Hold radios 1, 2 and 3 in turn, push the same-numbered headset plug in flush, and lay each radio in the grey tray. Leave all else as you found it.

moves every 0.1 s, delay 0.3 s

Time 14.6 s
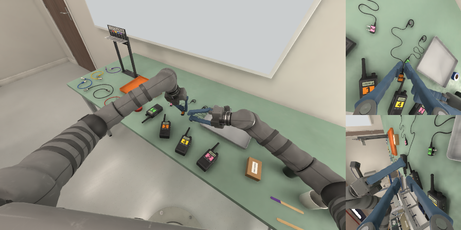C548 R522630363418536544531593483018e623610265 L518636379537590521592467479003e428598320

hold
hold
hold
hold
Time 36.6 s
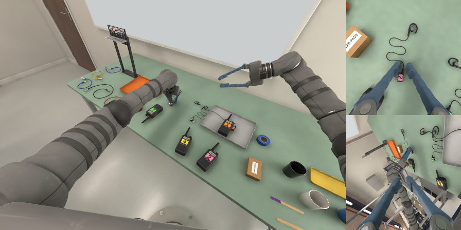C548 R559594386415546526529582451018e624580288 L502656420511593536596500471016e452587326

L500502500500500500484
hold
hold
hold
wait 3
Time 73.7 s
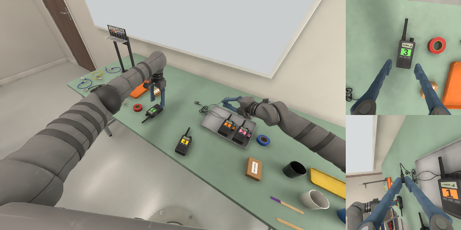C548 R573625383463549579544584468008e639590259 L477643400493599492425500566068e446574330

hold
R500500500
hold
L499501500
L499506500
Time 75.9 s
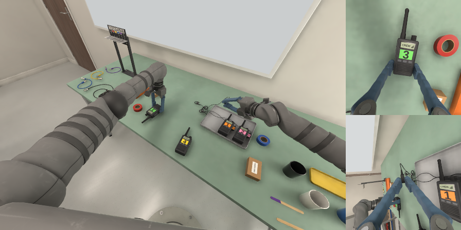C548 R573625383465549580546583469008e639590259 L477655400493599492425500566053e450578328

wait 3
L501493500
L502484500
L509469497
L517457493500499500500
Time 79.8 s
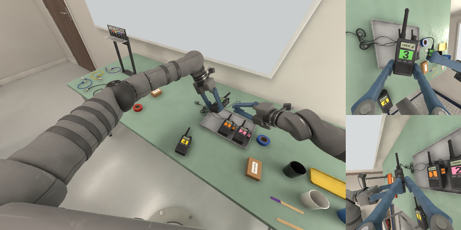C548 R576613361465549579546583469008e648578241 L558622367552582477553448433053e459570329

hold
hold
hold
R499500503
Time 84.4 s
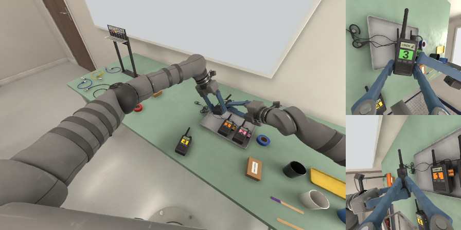C548 R572617367463550578547583469008e645583248 L561624365554581477555446436053e460571329

hold
R500500500
hold
hold
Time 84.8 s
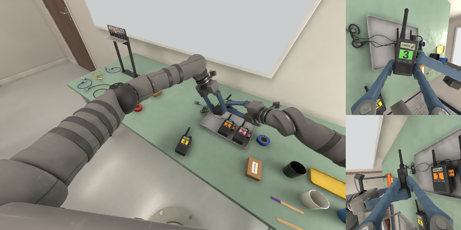C548 R572617367464549579546583469018e645584248 L561624365554581477554446436053e460571329

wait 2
R503495494 L498499502
R506490486 L496498504
R511479475 L494497507
R515471467 L493497508501499502500
R518464462 L492501507505498509500
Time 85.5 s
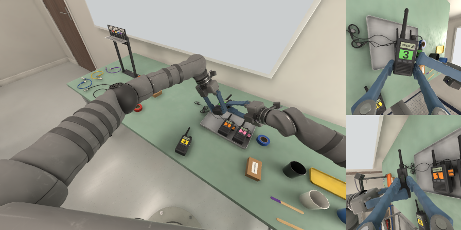C548 R572617366464549579546583469018e645584248 L561624365554581476554445436053e460571329

R517463462 L492505505510496518500
R512473472 L494512502515493528500e524468498
R506484484 L496519500518491533500e538467493
L498530498519491533500e546477488
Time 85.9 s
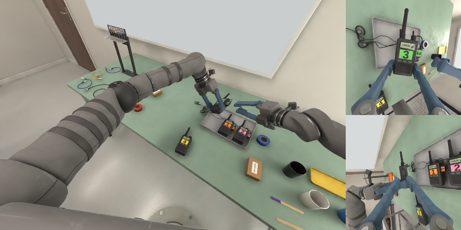C548 R577607356464549579546583470018e650574239 L558623367550584479558450435053e460570329

L498540498517493528500e547493484
L499544498512495518500
L500544499
L500540499503499503500
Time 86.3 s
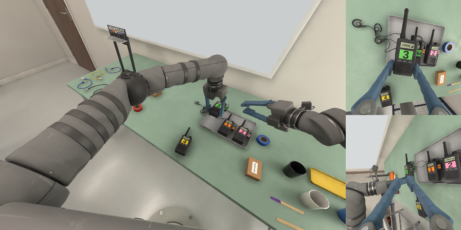C548 R579602350464549579546583469018e652565231 L557631367519598500575485435053e470561327

L500535499
L501529500
L500524500
L500517500
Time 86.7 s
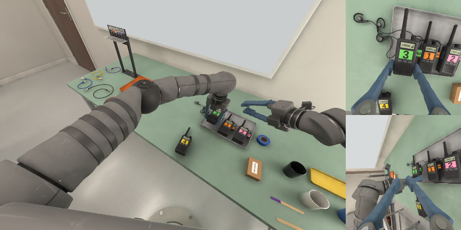C548 R579602350464549579546583469018e652565231 L557645367507599508578499437053e480565323

L500511500
L500506500
hold
hold
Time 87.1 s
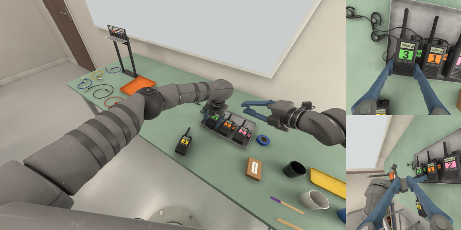C548 R579602350464549579546583469018e652565231 L557653367507599508578500437053e481570321

hold
hold
hold
hold
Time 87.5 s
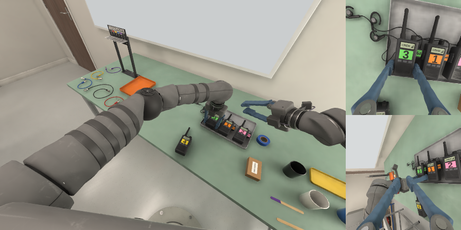C548 R579602350464549579546583470018e652565231 L557653367508599509578500437053e481571321

L500501499499500501510
L500500499499500501508
hold
hold
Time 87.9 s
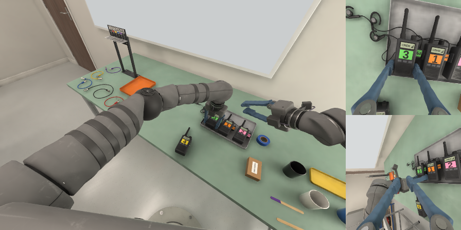C548 R579602350464549579546583470018e652565231 L557653367508599509578500437053e481571321

L500500500
hold
hold
hold
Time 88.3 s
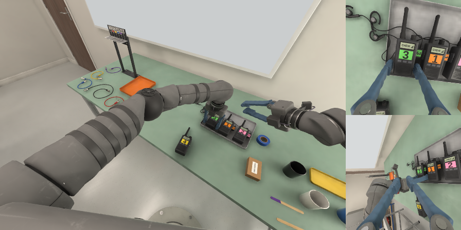C548 R579602350464549579546583470018e652565231 L557653367507599508578500437062e482571321

hold
L500493500
L499485500
L498469498
L495456495500500500540e483470512
L489446488500500500540e472461516
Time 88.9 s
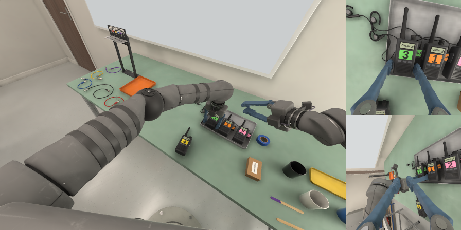C548 R579602350464549579546583470018e652565231 L557653367507599508578500437062e482571321

L483444482500500500540
L482453481499500500540
L485464484499500500540
L490477490499500501522
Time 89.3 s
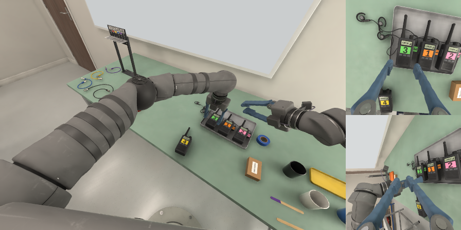C548 R579602350464549579546583470018e652565231 L556641365507599509578500437062e477563325

L495486494
L498493497
hold
hold
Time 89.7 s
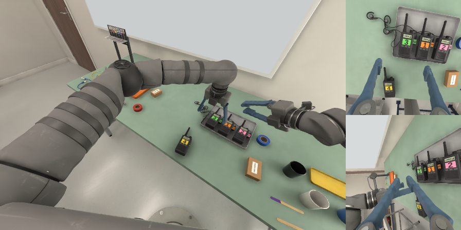C548 R579602350464549579546583470018e652565231 L551627360507599509578500437124e467553328

hold
hold
hold
hold
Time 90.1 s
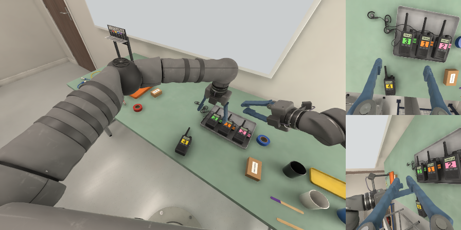C548 R579602350464549579546583470018e652565231 L550626359507599508578500437124e467552328

hold
hold
hold
hold
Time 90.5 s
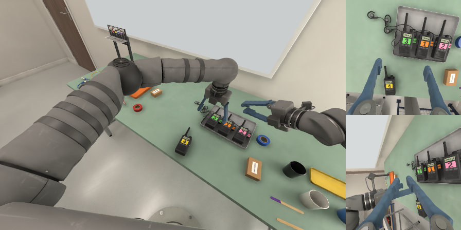C548 R579602350464549579546583470018e652565231 L550626359507599508578500437124e467552328

hold
hold
hold
hold
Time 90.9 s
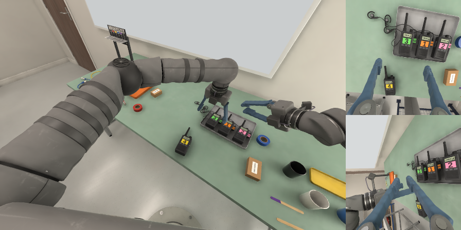C548 R579602350464549579546583470018e652565231 L550626359507599508578500437124e467552328

done
